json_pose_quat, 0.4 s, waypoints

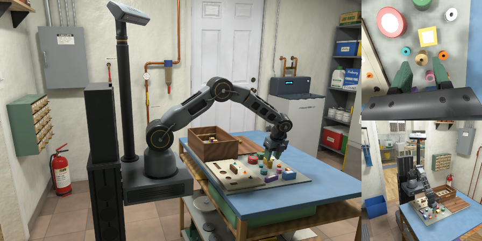R 609 -15 78, 0 26 -97, 100 1 0, 41. Base. Camera -107 -965 561, 25 93 -26, 96 -26 -1
{"arm": {"position": [0.609, -0.015, 0.078], "rotation": [0.094, -0.699, -0.703, -0.092], "gripper": 0.041}, "base": [0.000, 0.000, 0.000]}

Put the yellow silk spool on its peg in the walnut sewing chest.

{"arm": {"position": [0.608, -0.015, 0.050], "rotation": [0.093, -0.696, -0.706, -0.092]}}
